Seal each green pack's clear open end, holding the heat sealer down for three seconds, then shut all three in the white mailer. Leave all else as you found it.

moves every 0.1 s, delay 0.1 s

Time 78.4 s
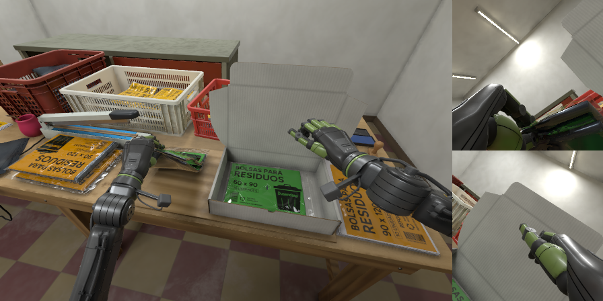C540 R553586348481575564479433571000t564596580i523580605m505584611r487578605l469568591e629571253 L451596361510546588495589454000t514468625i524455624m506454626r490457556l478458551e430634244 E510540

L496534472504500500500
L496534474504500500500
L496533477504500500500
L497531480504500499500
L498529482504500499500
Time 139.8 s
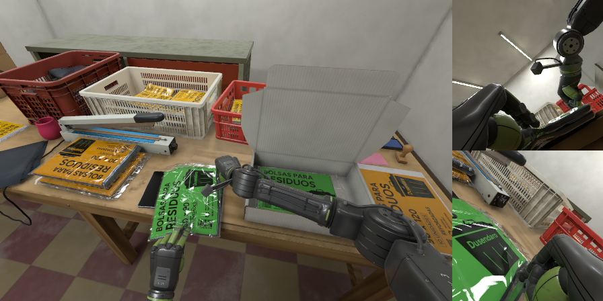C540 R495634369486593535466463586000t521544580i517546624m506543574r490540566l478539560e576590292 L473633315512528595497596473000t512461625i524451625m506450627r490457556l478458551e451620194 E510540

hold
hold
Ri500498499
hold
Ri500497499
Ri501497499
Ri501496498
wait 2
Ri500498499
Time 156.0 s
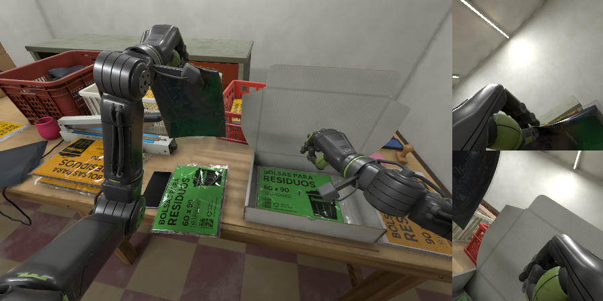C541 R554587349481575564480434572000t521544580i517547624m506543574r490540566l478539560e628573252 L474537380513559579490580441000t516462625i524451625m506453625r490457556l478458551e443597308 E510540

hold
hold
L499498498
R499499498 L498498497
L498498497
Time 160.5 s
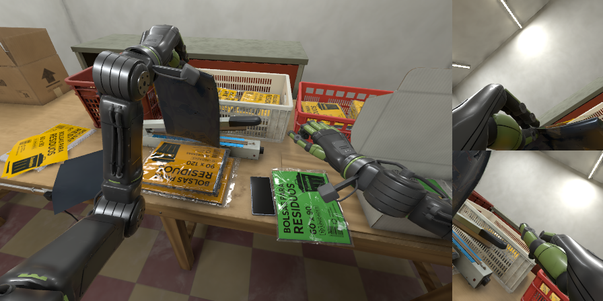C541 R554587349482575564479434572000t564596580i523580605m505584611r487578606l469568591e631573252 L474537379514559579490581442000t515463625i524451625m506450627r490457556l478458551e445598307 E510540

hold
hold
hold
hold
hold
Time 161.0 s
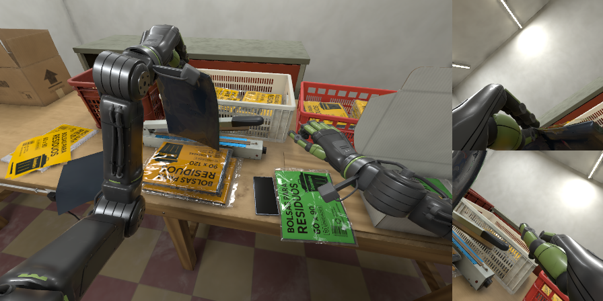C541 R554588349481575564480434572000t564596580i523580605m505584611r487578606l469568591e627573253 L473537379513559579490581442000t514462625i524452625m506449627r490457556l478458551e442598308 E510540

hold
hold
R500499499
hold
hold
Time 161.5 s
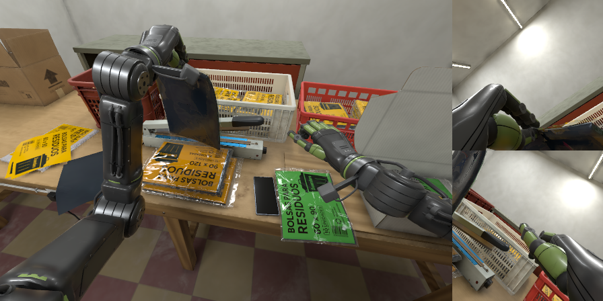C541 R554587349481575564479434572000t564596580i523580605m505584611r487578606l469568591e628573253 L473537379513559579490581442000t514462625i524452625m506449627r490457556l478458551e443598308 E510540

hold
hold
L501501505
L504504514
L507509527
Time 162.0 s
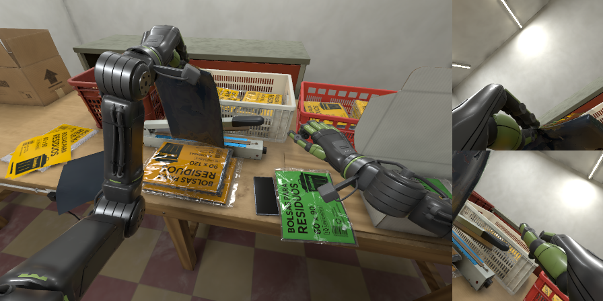C541 R554587349481575564479434572000t564596580i523580605m505584611r487578606l469568591e628573253 L474538381513559579490581442000t514462625i524452625m506449627r490457556l478458551e443598308 E510540

L510512536499500500500e502497502
L510516538e496494503
L508519535e496496502
L505522524500500500500
L502525510499500500500
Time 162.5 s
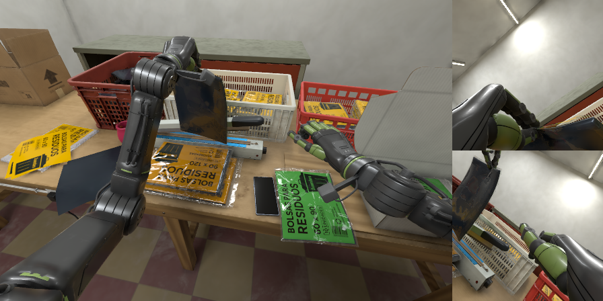C541 R554588349481575564480434572000t564596580i523580605m505584611r487578606l469568591e628573252 L479547400513561578490579440000t513462625i524452625m506449627r490457556l478458551e443596308 E510540

L499526493
L496525480
L493524471
L492524465
L492526463
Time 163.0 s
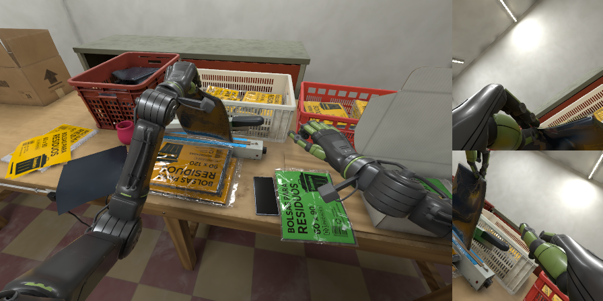C541 R554588349481575564480434572000t564596580i523580605m505584611r487578606l469568591e628573252 L478561392513561578490579440000t515462625i525451625m506450627r490457556l478458551e440607301 E510540

L493528464
L493531465
L493533466500499500500
L493534469
L494537471
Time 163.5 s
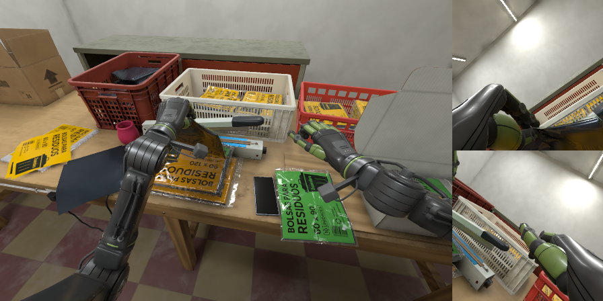C541 R554588349481575564479434572000t564596580i523580605m505584611r487578606l469568591e628573253 L474578373513561578490579440000t514463625i524452625m506449627r490457556l478458551e435622282 E510540

L495539474
L496541476
L496540479
L496539483
L497540488
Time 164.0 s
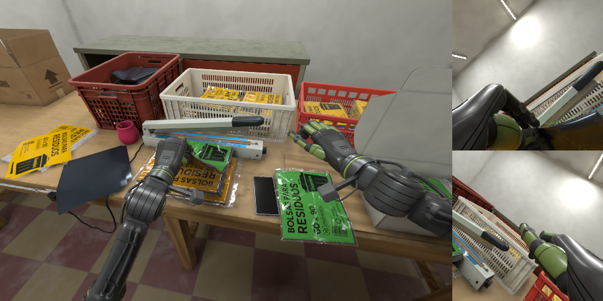C540 R554588349481575564479434572000t564596580i523580605m505584611r487578606l469568591e628573253 L472600360513561578490579440000t515463625i524451625m506450627r490457556l478458551e432632257 E510540

R499499500 L498538494
R496500505 L501531504
R492500512499501500500 L503524514499500500500
R486501524499502499500 L504515524e500499520
R479502534498502499500 L505508530499500500500e494496530
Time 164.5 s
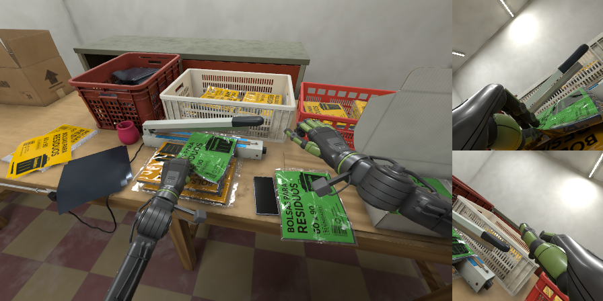C540 R551588353482575563480434573000t564596580i523580605m505584611r487578606l469568591e626574256 L473617362513562578490579439000t516463625i525450626m506450627r490457556l478458551e435634245 E510540

R474503540498503499500 L503504528
R473503543498503499500 L502501520499500500500
R473503544498503500500 L501500507
R473502543498503500500e462498537 L499499494
R474503541498503499500e461495534 L497499481
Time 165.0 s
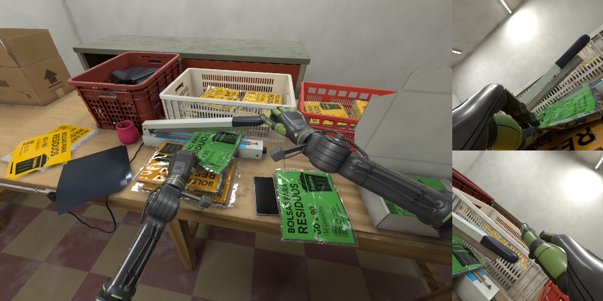C541 R538591375486578560483438577000t564596580i523580605m505584611r487578606l469568591e610576277 L474619372513563577490578438000t516463625i525451625m506451626r490457556l478458551e434633256 E510540

R475504540499503499500e460496530 L495499473
R476508536499502499500 L494500469
R478510532499501500500 L494500468
R481512527499501500500 L494499469
R483513523499500500500 L495499471
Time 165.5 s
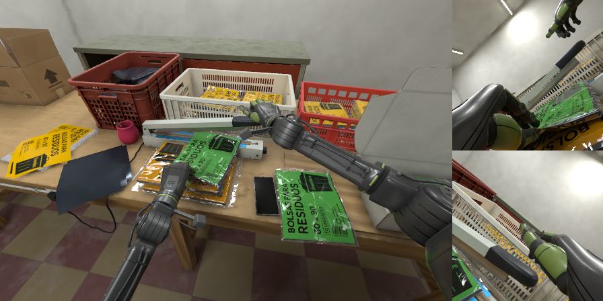C541 R525595396489581558485441580000t564596580i523580605m505584611r487578606l469568591e590574292 L472620357513563577490578438000t516463626i525450626m506450627r490457556l478458551e432634243 E510540

R488510516499500500500 L497499478
R493506509 L498499486
R497502504 L500499493
R500500501500500500500 L501499497
hold
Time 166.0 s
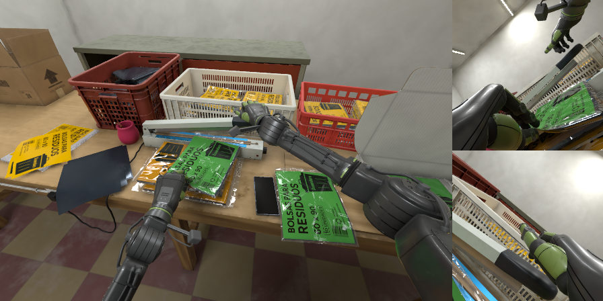C540 R520600402490582556485443580000t564596580i523580605m505584611r487578606l469568591e578575296 L471620349513563577490578438000t515463626i525450626m506450627r490457556l478458551e430633233 E510540

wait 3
R501499498 L501499499
R502499498 L502499499
R502499499
hold
hold
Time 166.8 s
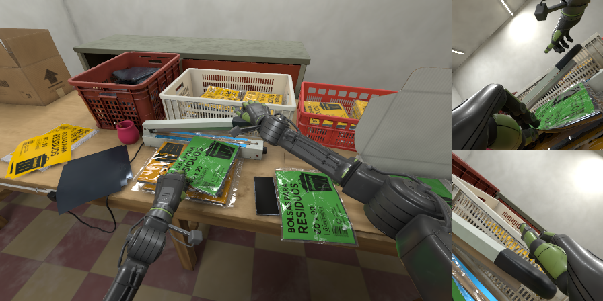C540 R520600402490582556485443581000t564596580i523580605m505584611r487578606l469568591e578575296 L471620349513563577490578438000t514463626i525450626m506450627r490457556l478458551e431633233 E510540

hold
hold
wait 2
L503499499500499501500e502501502
L505499499500497501500e508502502
L508499500500494500500e520504500
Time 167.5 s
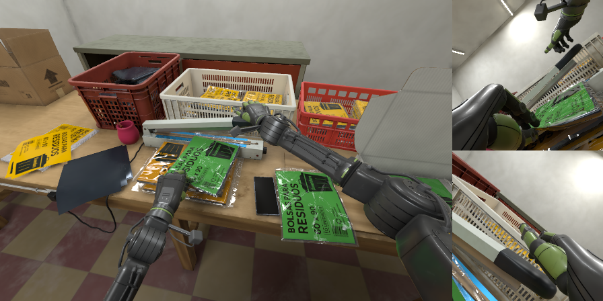C540 R520600402490582556485443581000t564596580i523580605m505584611r487578606l469568591e578575296 L471620349512563577490578438000t514464626i525450626m506450627r490457556l478458551e431633233 E510540

L512499500500493500500e531505499
L514499500500492500500e536504498
L513499500500492500500e534502498
L510498500500494500500e524500500
L506498500500496500500e513500501
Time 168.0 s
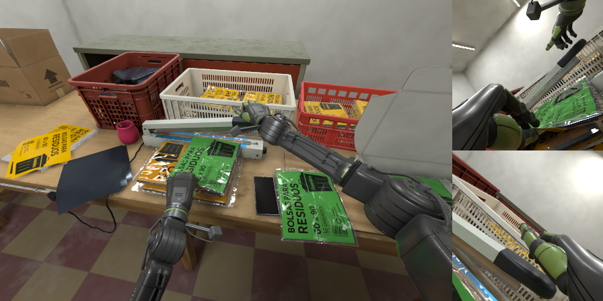C540 R520599402490582556485443581000t564596580i523580605m505584611r487578606l469568591e578575296 L477620350502563578498578437000t514464626i525450626m506450626r490457556l478458551e446635232 E510540

L503498499500498500500e505500501
L501499499e501500501
Le500500501
hold
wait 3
R501502499 L502499498500499500500e501500501
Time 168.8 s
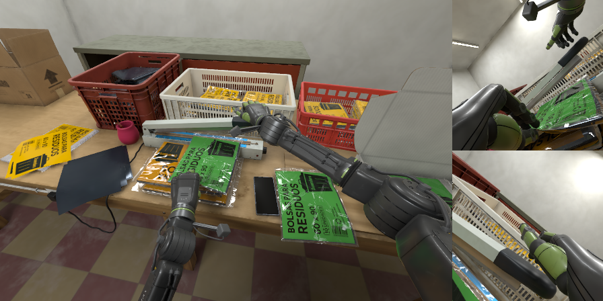C540 R520600402490582556485443581000t564596580i523580605m505584611r487578606l469568591e578575296 L478620350499563578501578437000t514464626i524451625m506450627r490457556l478458551e450635232 E510540

R501508499 L504499498e502500501
R501516499 L506499497500498500500e503500501
R500521499 L506499497e502500502
R501530499 Le498501503
R500534500 L501500500e495501504
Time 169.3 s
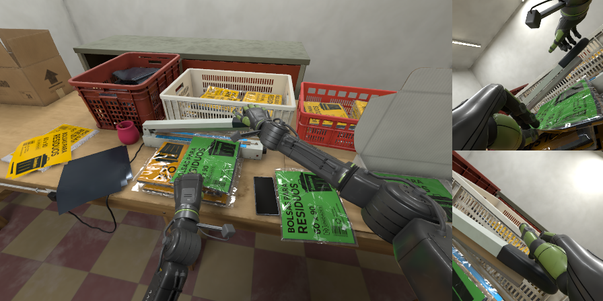C540 R521604403490581557485442580000t564596580i523580605m504585611r486580605l469568591e578578296 L480620349497563578502578437000t514464626i524451625m506450627r490457556l478458551e451635233 E510540

R499533500 Le495500502
R498531499m501498500
R498528499r501498502
R498526499m501497501
R498521499m501496502
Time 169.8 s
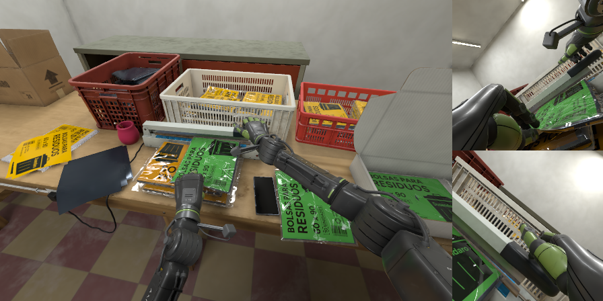C540 R521617403490581558485441579000t564596580i523580605m505586610r486579605l469568591e574586294 L480620349497563578502578437000t515464626i524451625m506450627r490457556l478458551e449636234 E510540

R497518499
R497516500m500495502 L500500501
Rm500494502r501497502
Rr501496502
Rm501493502
Rm501493502r500496501
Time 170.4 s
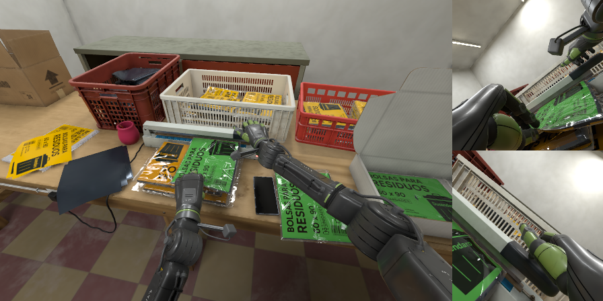C540 R521619404490580559485440579000t564596580i523580605m505586611r487579606l469568591e573588294 L481620350497563578502578437000t515464626i524451625m506450626r490457556l478458551e449636234 E510540

Rm501493502
Rm501493502 L499501502
Rm501492502 L498501504
hold
Rm501492501
Rm501492501
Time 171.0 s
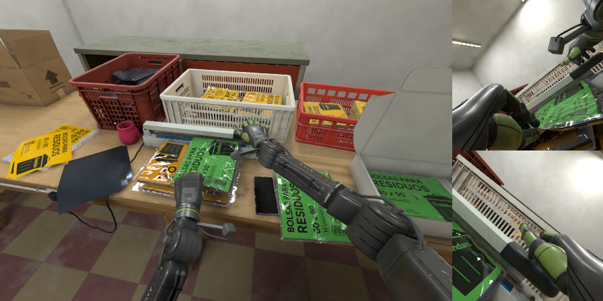C540 R521619404490580559485440578000t564596580i523580605m505586611r487579606l469568591e573588294 L480620350497563578502578437000t516464626i524451625m506451626r490457556l478458551e449636235 E510540

hold
Rm501491501
hold
hold
Rr501497500
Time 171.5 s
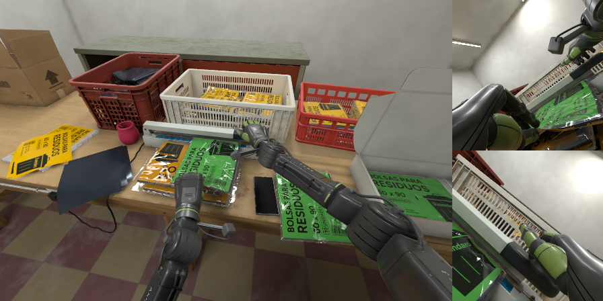C540 R521619404490580559485440579000t564596580i523580605m505586611r487578606l469568591e573588294 L480620350497563578502578437000t516464626i524451625m506451626r490457556l478458551e449636235 E510540

Rm501491501
hold
Rm500490501
hold
hold
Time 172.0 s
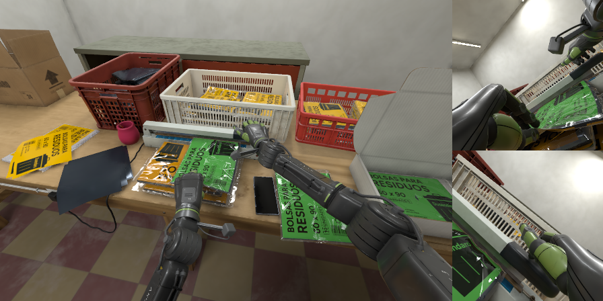C540 R521619404490580559485440579000t564596580i523580605m505585611r487578606l469568591e573588294 L480620350497563578502578437000t516464626i524451625m506451626r490457556l478458551e449636235 E510540

hold
hold
Rm501489501
Rr500498500
hold
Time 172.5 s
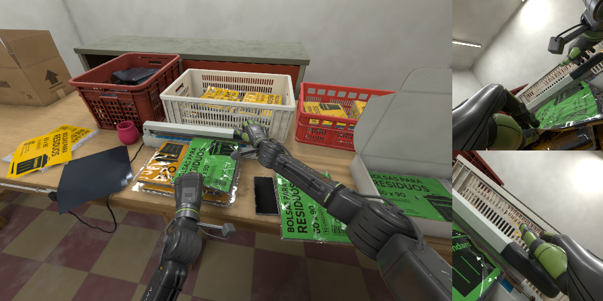C540 R521619404490580559485440579000t564596580i523580605m504585611r487578606l469568591e573588294 L480620350497563578502578437000t516464626i524451625m506451626r490457556l478458551e449636235 E510540

hold
hold
hold
Rm502489501r499499501
hold
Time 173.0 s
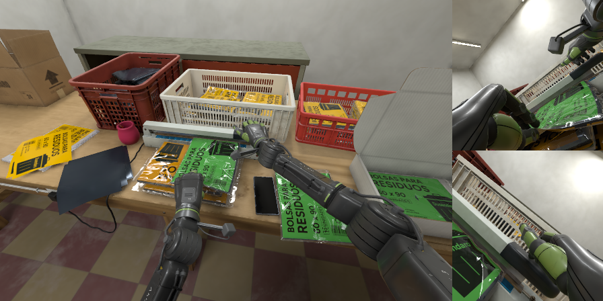C540 R521619404490580559485440579000t564596580i523580605m504585611r487578606l469568591e573588294 L480620350497563578502578437000t516464626i524451625m506451626r490457556l478458551e449636235 E510540

hold
Rm501489501
Rm500489501
hold
Rr501499500
R499516499r501500500
Rm500489501
hold
Rm500488501
hold
R499515499m500488501
R499513499
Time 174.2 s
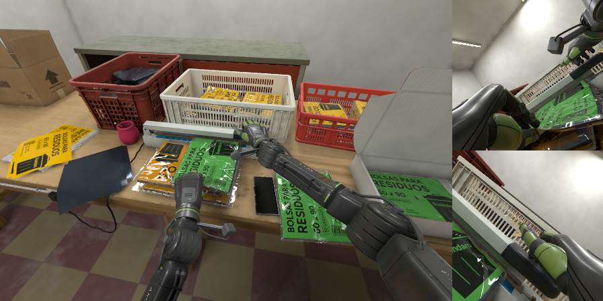C540 R521619403489580559485440578000t564596580i523580605m505585611r487578606l469568591e573588294 L480620350497563578502578437000t516464626i524451625m506451626r490457556l478458551e449636235 E510540

R500505499m500488501
R500493499
R500480500e508480506
R500467499
R503462495m499492499
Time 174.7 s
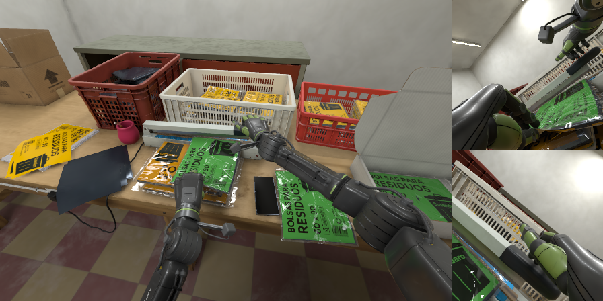C540 R520611403489581558485441579000t564596580i523580605m505581613r487578606l469568591e576583294 L480620350497563578502578437000t516464626i524451625m506451626r490457556l478458551e449635234 E510540

R508464490
R515470482500501500500m499494499
R520474475502500501500m500502499
R519478474m500508499e533494487
R515486479501500501500m500508500e525494489
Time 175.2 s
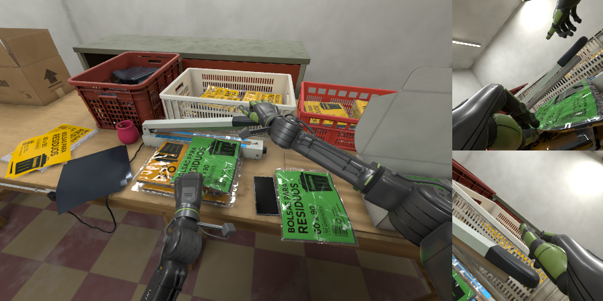C541 R527594394489580559485440579000t564596580i523580605m504577611r487578606l469568591e588575293 L480620350497563578502578437000t515464626i524451625m506451626r490457556l478458551e449636234 E510540

R508492487m500505500
hold
hold
Rm500501500
hold
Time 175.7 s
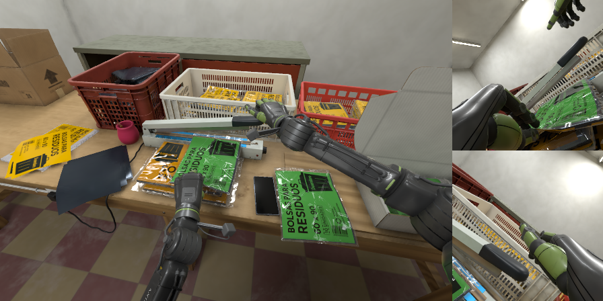C540 R530592390489580559486440579000t564596580i523580605m504583611r487578606l469568591e595574289 L480620350497563578502578437000t515464626i524451625m506451626r490457556l478458551e449636234 E510540

hold
hold
R499498499
hold
R499499499
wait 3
